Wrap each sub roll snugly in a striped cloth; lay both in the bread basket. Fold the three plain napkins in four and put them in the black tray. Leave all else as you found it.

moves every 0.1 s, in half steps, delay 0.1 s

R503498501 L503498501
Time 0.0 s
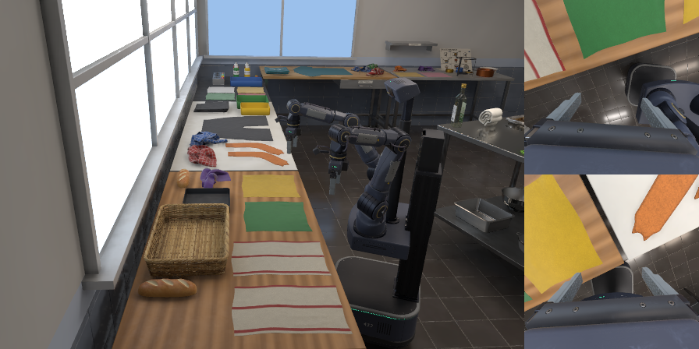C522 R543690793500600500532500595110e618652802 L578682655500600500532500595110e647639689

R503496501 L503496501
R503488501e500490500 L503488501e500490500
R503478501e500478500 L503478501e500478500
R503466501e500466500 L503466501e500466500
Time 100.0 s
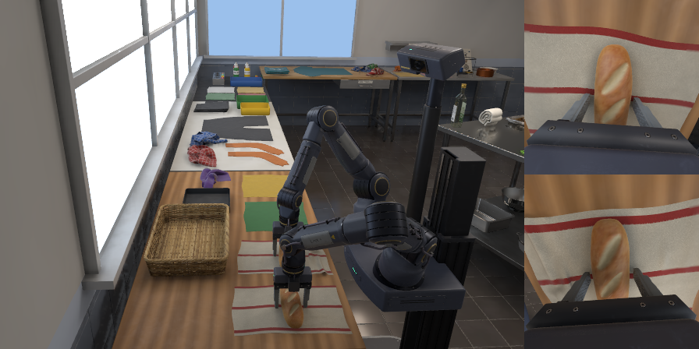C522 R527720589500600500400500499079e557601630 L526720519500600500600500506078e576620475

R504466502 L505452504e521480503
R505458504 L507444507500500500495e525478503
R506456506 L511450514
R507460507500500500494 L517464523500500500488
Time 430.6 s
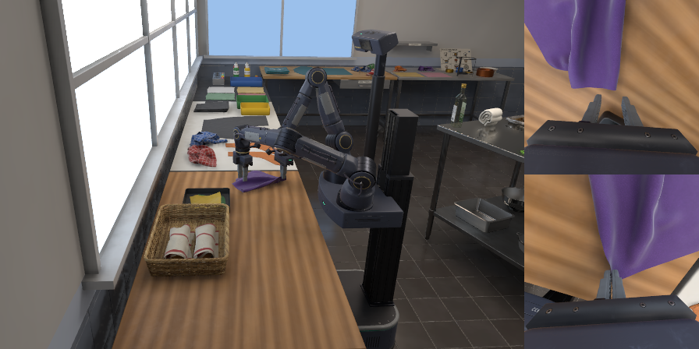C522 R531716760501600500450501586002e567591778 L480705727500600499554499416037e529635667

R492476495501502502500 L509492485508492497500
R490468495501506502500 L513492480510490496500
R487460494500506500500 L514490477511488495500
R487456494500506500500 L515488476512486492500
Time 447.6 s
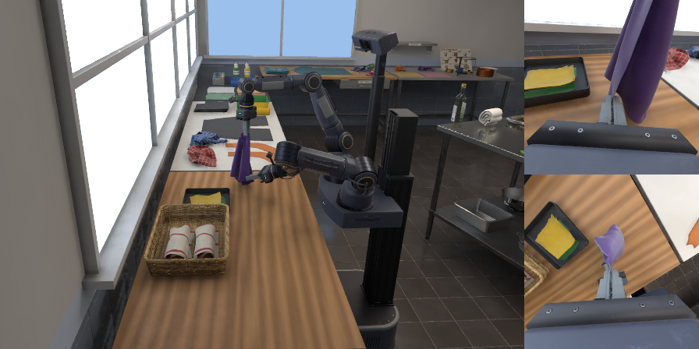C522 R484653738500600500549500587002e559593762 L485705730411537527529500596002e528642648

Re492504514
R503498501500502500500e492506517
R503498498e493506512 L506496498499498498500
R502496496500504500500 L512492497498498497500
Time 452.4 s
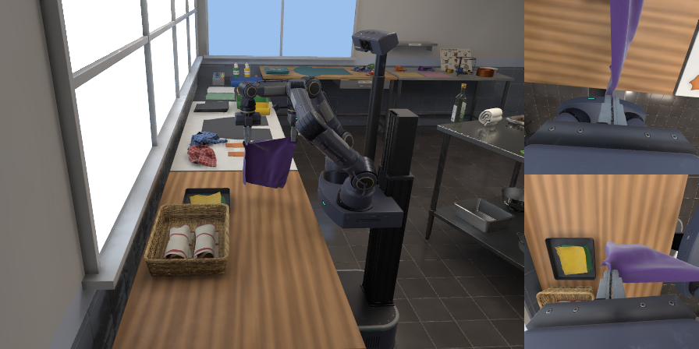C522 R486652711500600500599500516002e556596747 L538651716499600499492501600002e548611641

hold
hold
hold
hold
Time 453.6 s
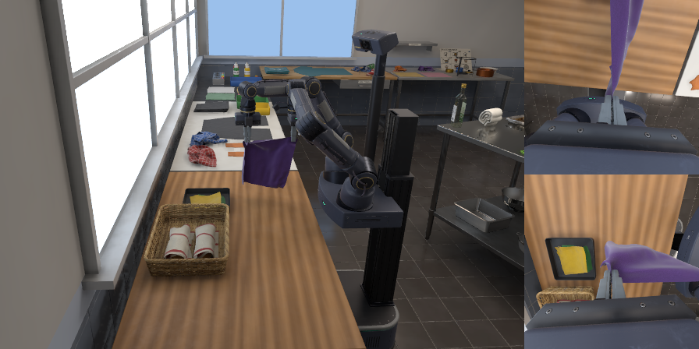C522 R486652711500600500599500516002e556596748 L538651716499600499492501600002e548611641

hold
hold
hold
hold
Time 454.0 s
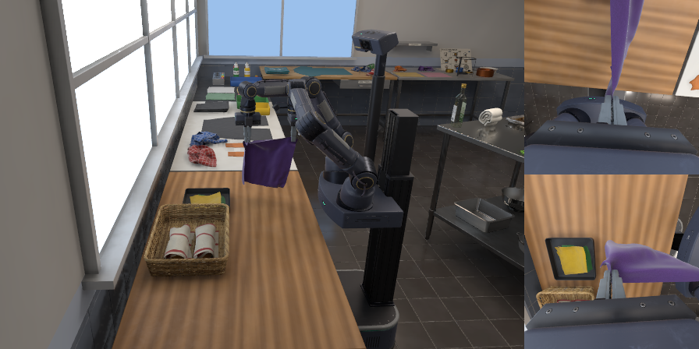C522 R486652711500600500599500516002e556596748 L538651716499600499492501600002e548611641

hold
R500504500 L503504501503500501500e494508494
R497510499 L499510498504500500500
R496518498501502502500 L497516495506500498500
R497522495 L496520493509500499500
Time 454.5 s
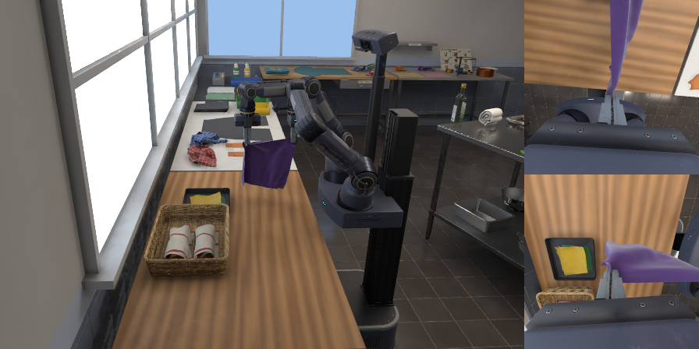C522 R485655711500600500599500516002e555597747 L537654715500600502492498600002e547613639

R499522491 L499524491510500501500
R500524488 L501524487509500499500
R504524483 L505524482507500500500
R508522479 L508522479506500501500
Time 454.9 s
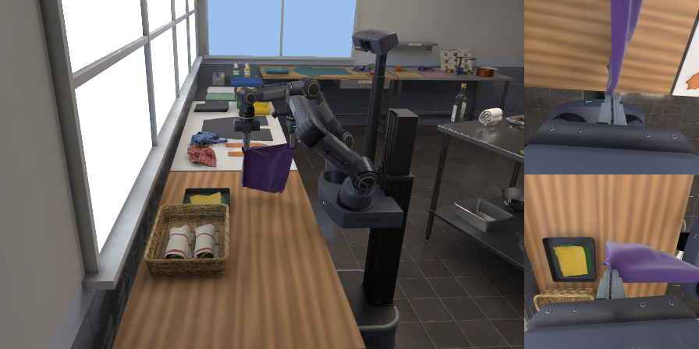C522 R485660709500600500599500516002e555598745 L536659712500600509492491599002e548616632

R512520474 L513520475506500501500
R511518472 L513518473504500500500
R512516474 L513518473504500500500
R512516474 L513516475
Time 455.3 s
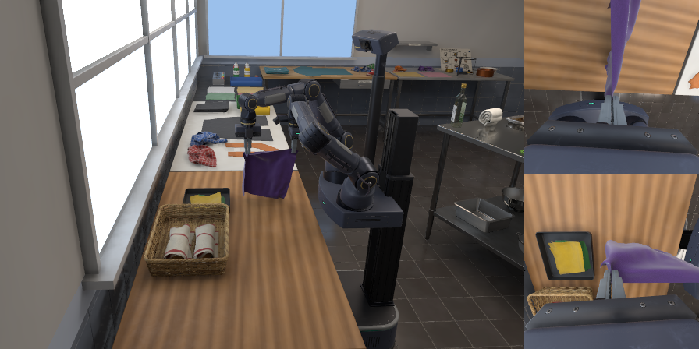C522 R487664703500600500599500515002e555598743 L539663707499599512493488599002e551618623

R514516474 L514514474503500501500
R515514476 L515514476504500500500
R517512475 L517514475
R516512473 L519514474503500501500
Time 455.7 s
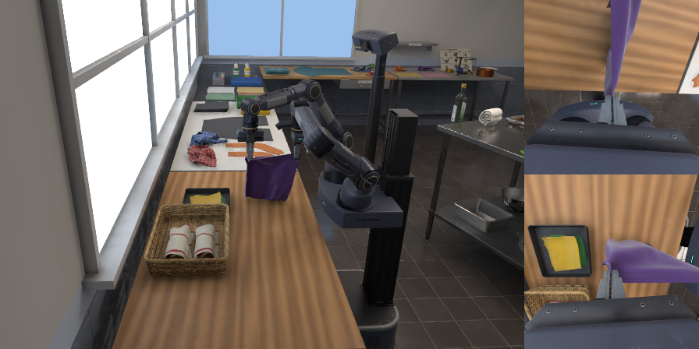C522 R490668697500600500599500516002e555599740 L541667701499599515493485599002e555620616

R514514474 L517514475503500501500
R514514474 L514514474504500500500
R513516475 L514514474504500500500
R511514476 L513516475504500500500
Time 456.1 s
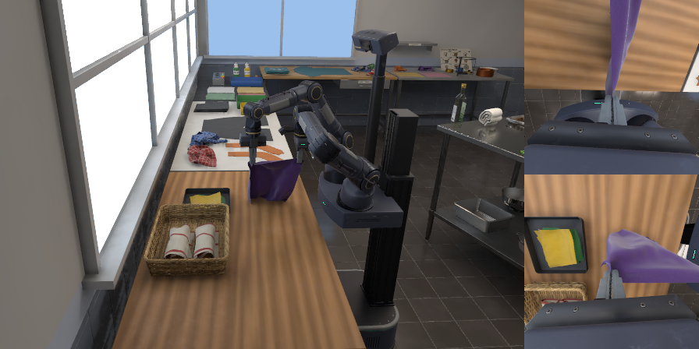C522 R493671691500600501599500516002e556600737 L544670695499598518493482598002e559623609

R511516476 L511518476503500501500
R508518476 L509518477503500501500
R507520474 L508518476504500500500
R507518477 L508518476504500500500
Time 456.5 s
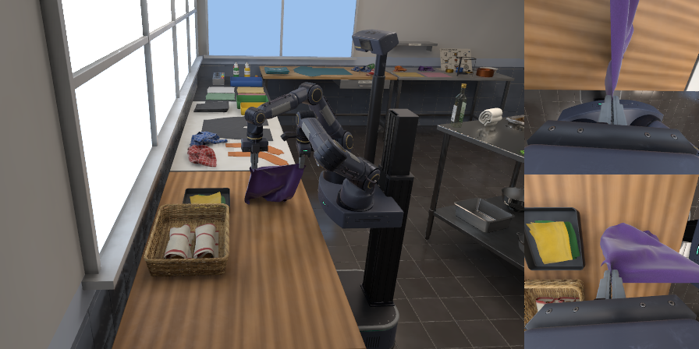C522 R495675686500600500599500516002e556601733 L546674690499598521493479598002e563627602

R507520477 L508520476506500501500
R507518477 L509520477506500501500
R506520475 L508520476504500500500
R506520475 L507520477504500500500
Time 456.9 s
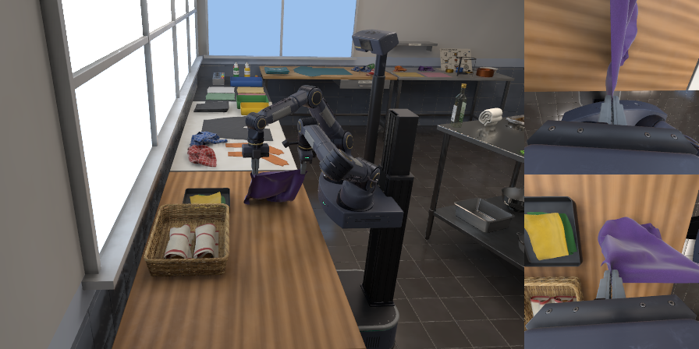C522 R496680680500600501599500516002e555604729 L547679684498597525493475597002e568634595

R505520478 L505520478504500500500
R503520479 L505522478504500500500
R502522477 L502522477506500501500
R502522477 L503522479
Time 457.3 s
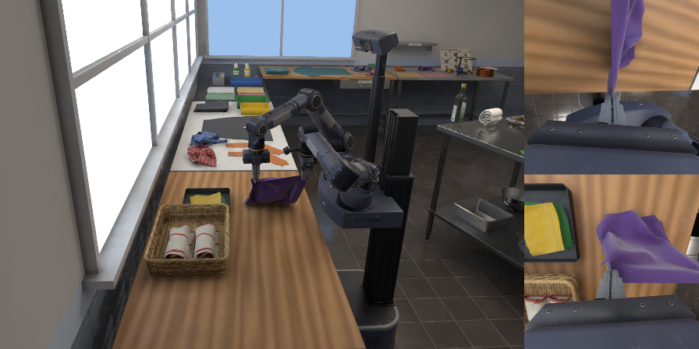C522 R496684675500600501599500516002e554607725 L548684679498596528493472596002e573641590

R502520477 L505520478503500501500
R503520479 L505520478504500500500
R503522479 L505522478506500501500
R502522477 L503522479506500501500
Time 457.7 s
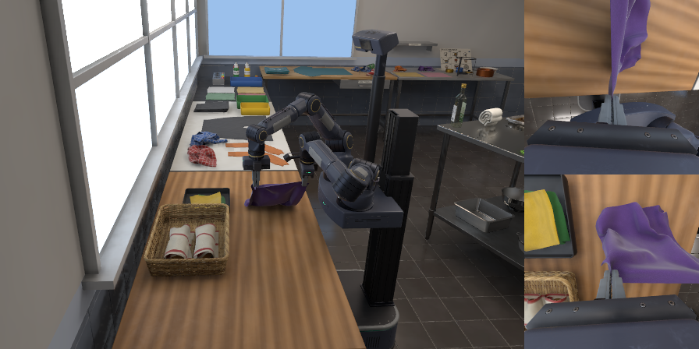C522 R497689670500600501599500516002e553611721 L548688674498595532493468595002e579649585

R502520480 L503520482
R502518485 L505518485503500501500
R501512490 L504512488e515530490
R503508493 L503508493502500499500e509524492
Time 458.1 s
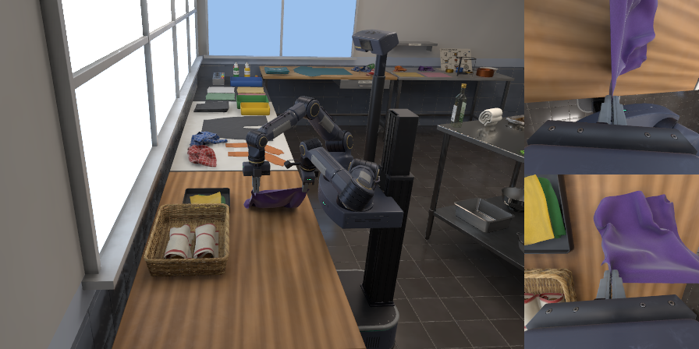C522 R497693666500600501599500516002e552614718 L549692670497594534493466594002e584655582

L502504499
R501500502 L503500501500500500500
hold
hold
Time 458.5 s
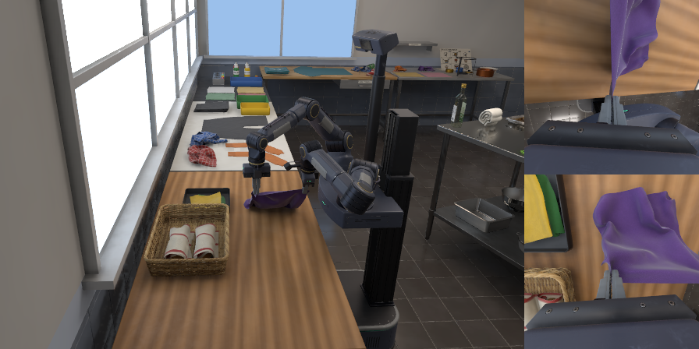C522 R497694665500600500599500516002e552614718 L549693669498594534493465594002e585656582

hold
R501502497 L502502499
R501508494 L501508494503500501500
R504514488 L502514489
R504518483 L504518483504500500500
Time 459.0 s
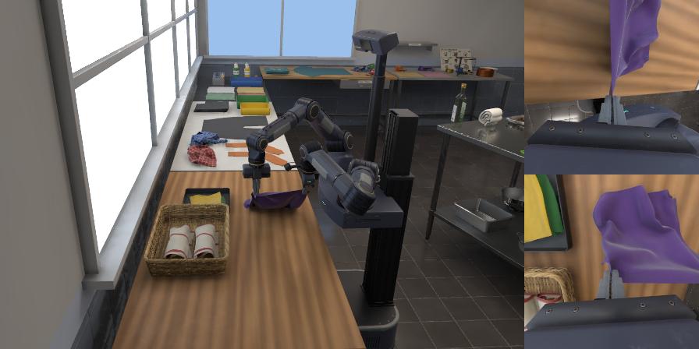C522 R497695664500600500599500516002e551616716 L549694668497593536493464593002e587659581

R505524478 L503522479507500500500
R504526476 L504526476508500502500
R504528473 L504528476506500501500
R506528475498498501500 L504528476506500501500
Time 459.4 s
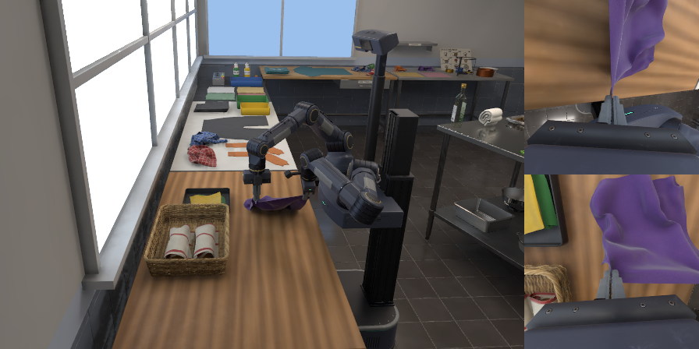C522 R497701659500600501599500516002e550621712 L549700663497591540493460591002e596668579

R504528476 L504528476507500500500
R504528476 L504526476507500500500
R504528476499502498500 L504526476506500501500
R504528476 L504526476507500500500
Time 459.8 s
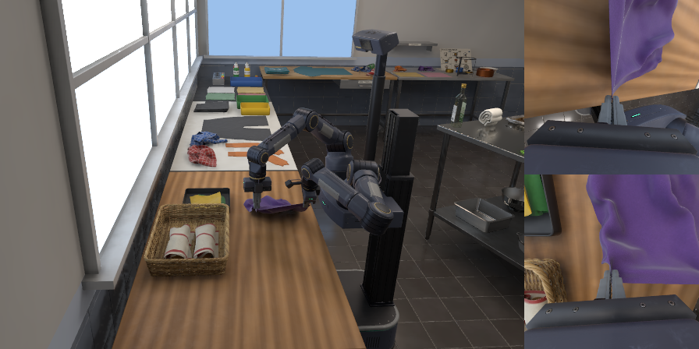C522 R498707653500600500599500516002e549627708 L549706658497589545494455589002e605676578

R502528477498504501500 L503526475508500502500
R504528476 L503526475508500502500
R504530476500504500500 L504526476507500500500
R503528479500504500500 L503526479507500500500e537540510
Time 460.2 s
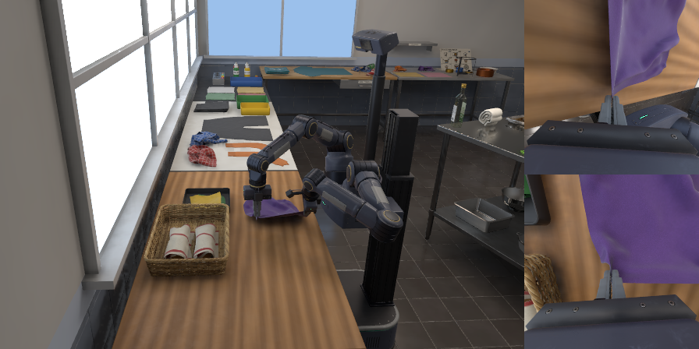C522 R499713648500600500599500514002e549634704 L550712652496586550494449586002e614684580

R502526480 L503524479507498500500
R503520482498502501500 L503520482507500500500
R502518489 L503514486
R502512492500502500500 L502510492503500501500
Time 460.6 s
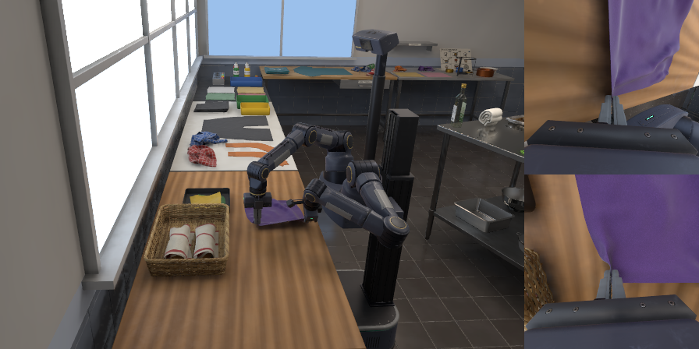C522 R499719643500600500599500512002e548640701 L550717647496583555494445583002e620690582

hold
hold
hold
hold
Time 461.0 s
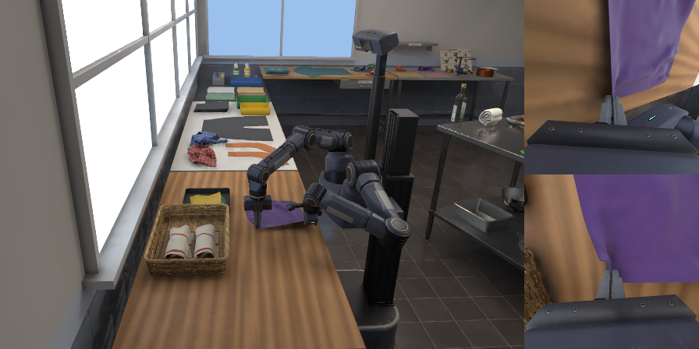C522 R499720642500600500599500511002e548642701 L550718646496583556494444583002e621691582

hold
R502498503
R500498504 L502498503
hold
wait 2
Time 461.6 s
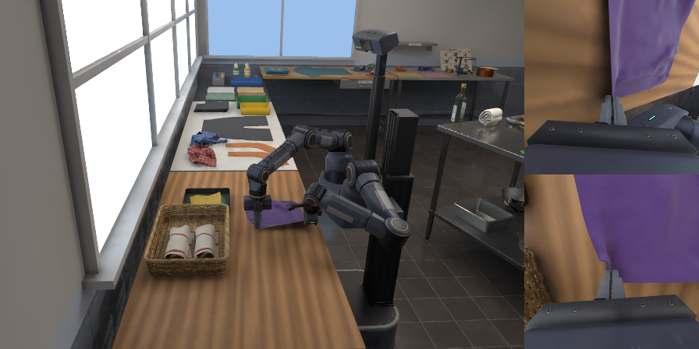C522 R499720642500600500599500511002e548642701 L550718646496583556494444583002e621690582

R502502503501502502500
R502506503
R505508504500504500500
R502506503
R502502503
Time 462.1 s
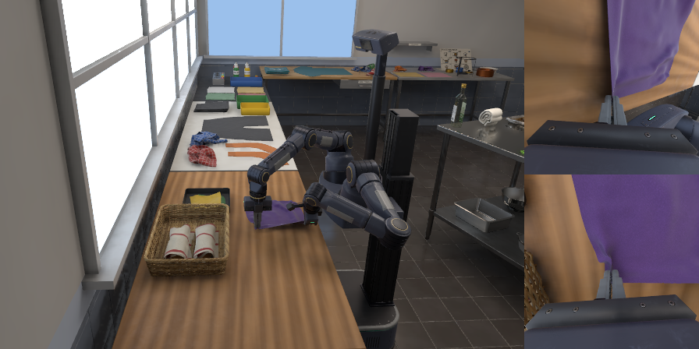C522 R499722643500600500600500509002e548642700 L550718646496583556494444583002e621690582

hold
hold
R501500502
hold
hold
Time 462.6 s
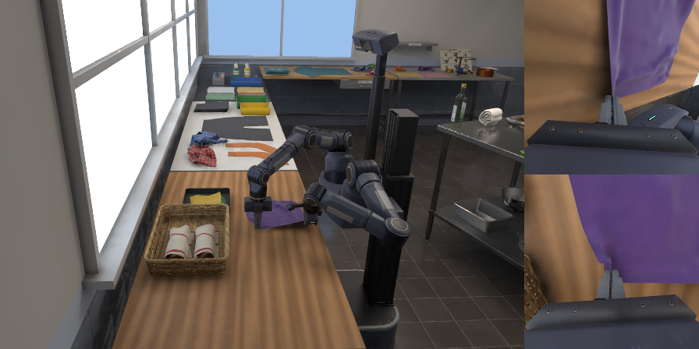C522 R499722643500600500600500509002e548642700 L550718646496583556494444583002e621690582

R501502502501500502508
R498502501
R494502502500500500518
R489502502
R488502503498502501528
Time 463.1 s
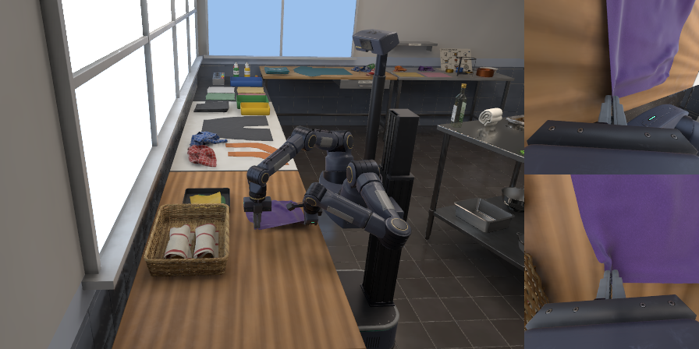C522 R498722642500600500600500509014e547644700 L550718646496583556494444583002e621690582

R489502502
R489502502500500500511
R489502502
R489502502500500500506
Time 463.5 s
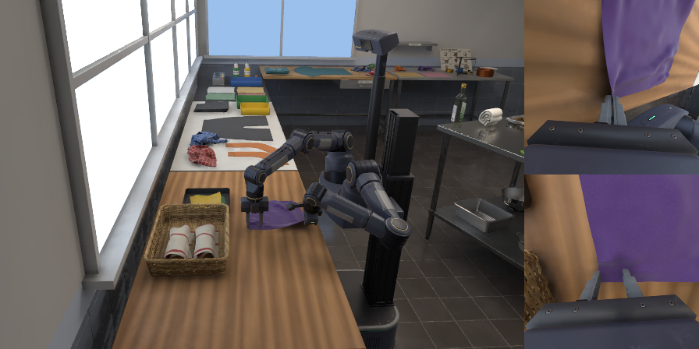C522 R495722642500600500600500509040e546647700 L550718647496583556494444583002e621690582

R489502502
R489502502
R488502503
R489502505
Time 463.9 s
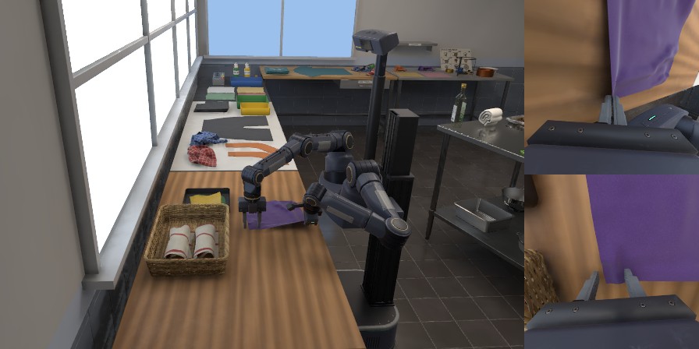C522 R493722642500600500600500509046e544652700 L550718646496583556494444583002e621690582

R492502503
hold
hold
hold
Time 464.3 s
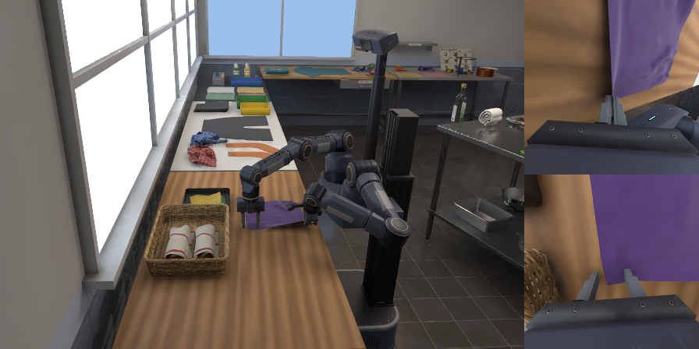C522 R492722642500600500600500509046e544655700 L550718646496583556494444583002e621690582

R499498503
R499494503 L504496502500500500512
R500486504
R502474503 L501494502
R503460505 L501488497
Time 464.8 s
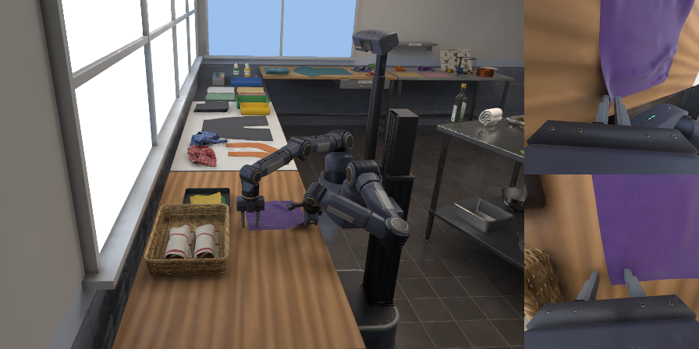C522 R492720642500600500600500509046e544653701 L550717647496583556494444583014e621690582

R504450507 L502482492
R502446511500496500500 L504478491
R502450515500490500494 L502476489
R504454521500482500500 L502478489
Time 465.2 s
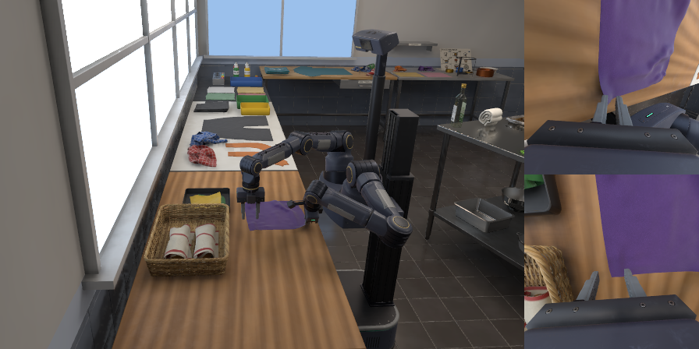C522 R492709644500600500599500512046e545646702 L550713644496583556494444583014e621687582

R506456527500476500489 L504478491500500500503
R505462535501474502500 L503472493
R506466539501476502497 L500466493500500500504
R510474541500478500500 L501464494
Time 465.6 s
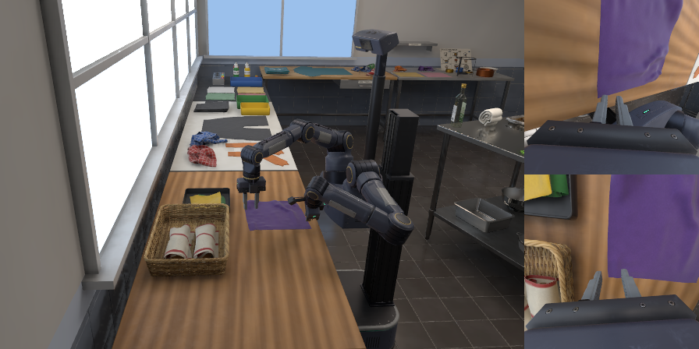C522 R492701650499600500595501530032e546632707 L551708642496583556494444583018e621684581

R509482540500480500500 L501464494
R505488535500484500500 L503464493
R503494524500490500500 L502466496e493488497
R503496512 L503480498
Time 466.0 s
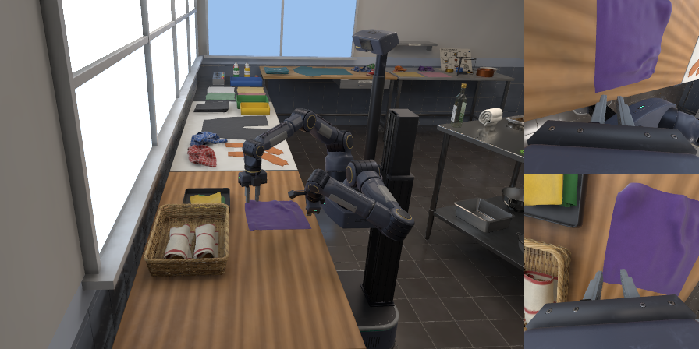C522 R493699657499600500591501541032e548624712 L551700640496583556494444583018e621679580

R503498505500498500500 L503492501500500500503
L501498502
hold
hold
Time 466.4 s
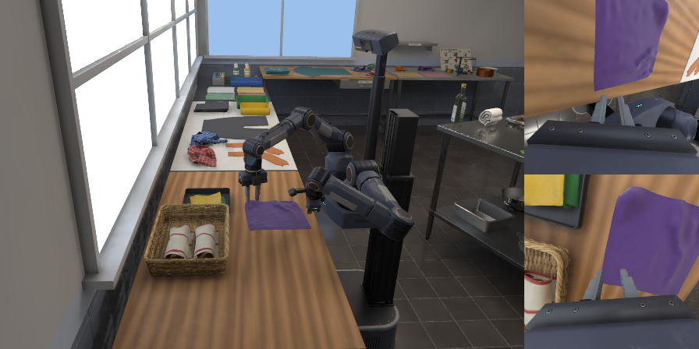C522 R493699657499600500591501542032e548624712 L551699640496583556494444583021e620679580

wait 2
R501496509500496500497
R500496514500490500496
R500496522500482500500
R499494529500476500495
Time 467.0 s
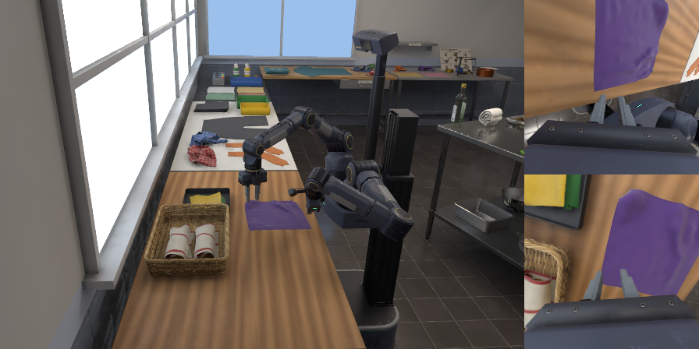C522 R493699659499600500589501546027e547622714 L551699640496583556494444583021e620679580

R498494534500470500500
R498494537500466500500
R499496539500464500500
R499496539500466500495
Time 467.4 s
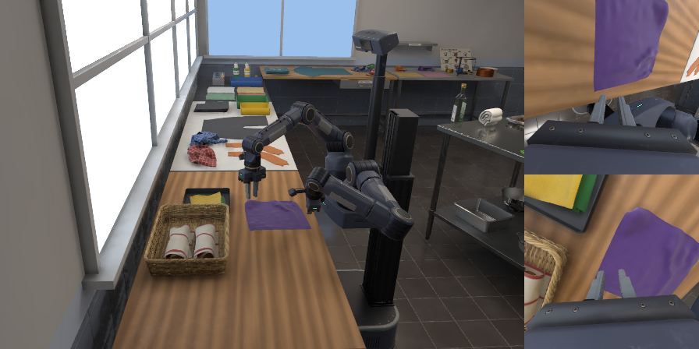C522 R492698666499600500576501565025e547617720 L551699640496583556494444583021e620679580

R499496539500466500500
R498496537500464500500
R499496536500464500500
R501498535502466499496
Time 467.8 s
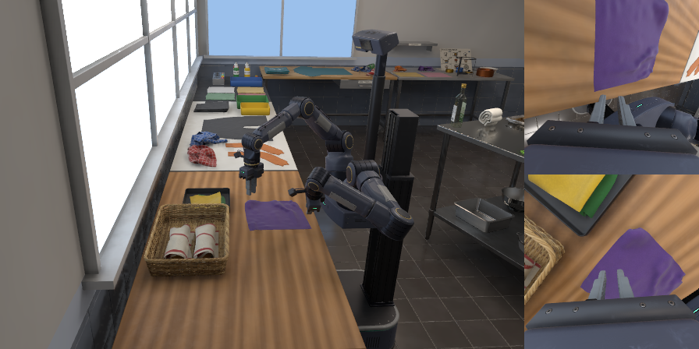C522 R492697674499600500556501583020e546613726 L551699640496583556494444583021e620679580

R500498533500466500500
R500498533500466500500
R498498534498464501500
R498500530499466503497
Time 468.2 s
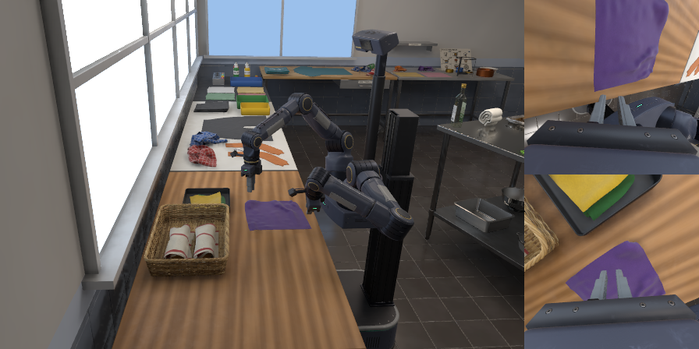C522 R491697680499600500533500594016e545611732 L551699640496583556494444583021e620679580

R498500530499466506500
R499500529495466508500
R498500530494466509500
R499500529496466509500
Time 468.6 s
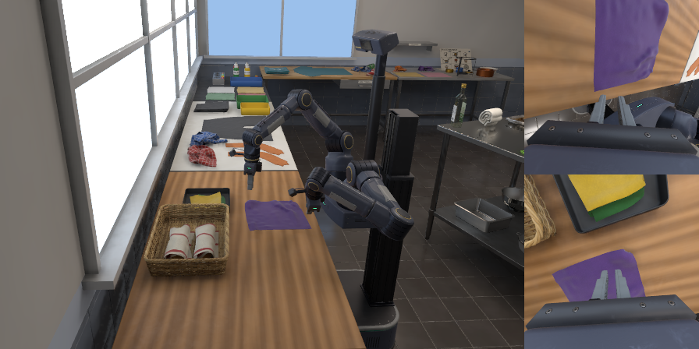C522 R490698686495600497508503600013e545607739 L551699640496583556494444583021e620679580

R498500527496466509500
R500502526495466508497
R498504527495466508500
R498504527496468509500
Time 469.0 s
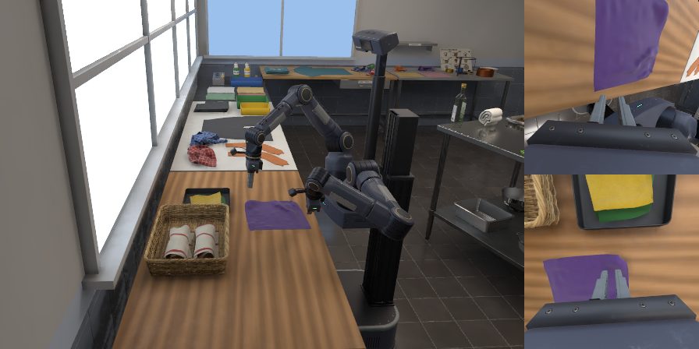C522 R490698692491599492482506598013e545604747 L551699640496583556494444583021e620679580

R500504526495468510500
R500504526494466509500
R499506524495466508500
R499506524496466509500
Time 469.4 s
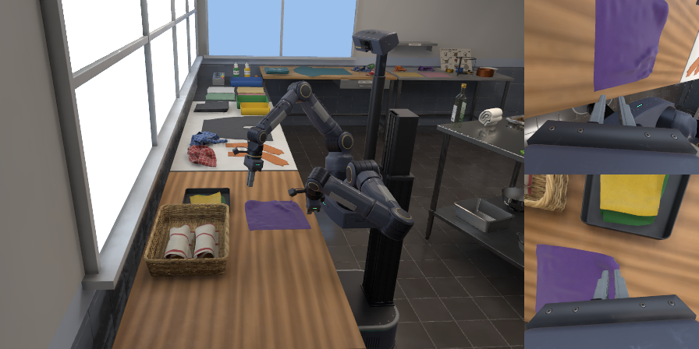C522 R489700697487598486458508590010e545603755 L551699640496583556494444583021e620679580

R502506522496466509500
R501506523495468508500
R501508523495466508503
R501510523495466508503
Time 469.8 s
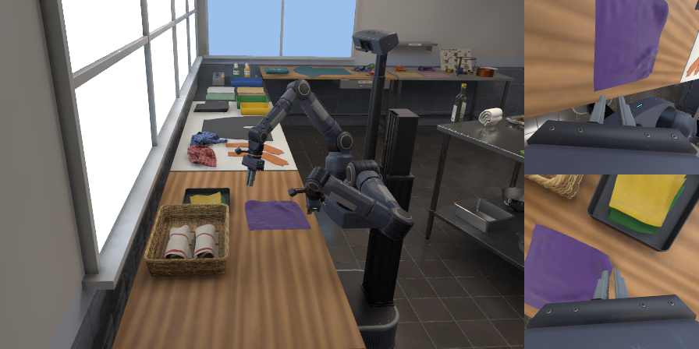C522 R489701702485597479437507577010e544603762 L551699640496583556494444583021e620679580

R502510522495466510503
R501508521495466510495
R503508519495466508500
R503510519495468508494
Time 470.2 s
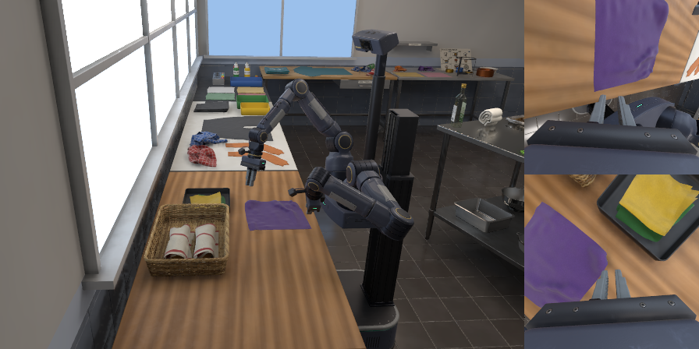C522 R489703706485595472419504558013e543605771 L551699640496583556494444583021e620679580

R504510517495470508500
R502508515495474508500
R502508511498480504500
R503504508498486504500
